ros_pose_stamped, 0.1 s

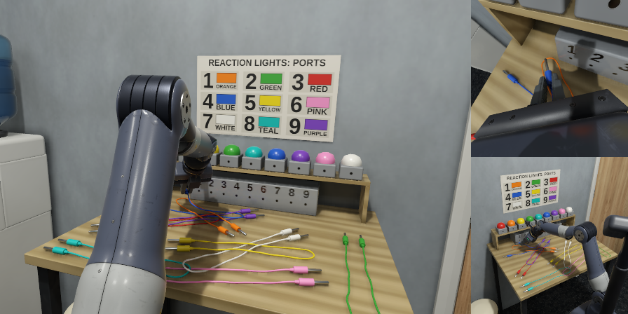R 679 189 879, 52 43 -74, 63 -77 0, 13. Base. Camera -175 -219 1175, 94 28 -20, 29 -96 3
pose: {position: {x: 0.6789, y: 0.1890, z: 0.8786}, orientation: {x: -0.879, y: -0.314, z: -0.338, w: 0.123}}
gripper: {position: 0.0127}
base: {forward: 0.0000, left: 0.0000, turn_left: 0.000}

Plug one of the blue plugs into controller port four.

pose: {position: {x: 0.6743, y: 0.1301, z: 0.8809}, orientation: {x: -0.916, y: -0.185, z: -0.348, w: 0.071}}
gripper: {position: 0.0000}
